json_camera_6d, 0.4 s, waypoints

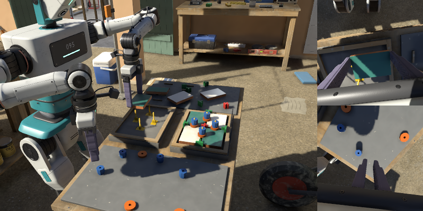R -197 151 849, 4 88 48, 19 47 -86, 18. L -106 -33 1232, 4 88 48, 31 -47 83, 109. Camera 659, -4 -87 -48
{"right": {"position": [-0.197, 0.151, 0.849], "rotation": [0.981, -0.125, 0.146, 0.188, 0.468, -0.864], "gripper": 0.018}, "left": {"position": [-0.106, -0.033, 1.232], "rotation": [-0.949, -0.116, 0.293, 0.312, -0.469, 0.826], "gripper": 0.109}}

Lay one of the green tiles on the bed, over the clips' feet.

{"right": {"position": [-0.197, 0.151, 0.848], "rotation": [0.981, -0.126, 0.145, 0.188, 0.468, -0.864], "gripper": 0.018}, "left": {"position": [-0.106, -0.026, 1.236], "rotation": [-0.948, -0.116, 0.296, 0.315, -0.467, 0.827], "gripper": 0.099}}
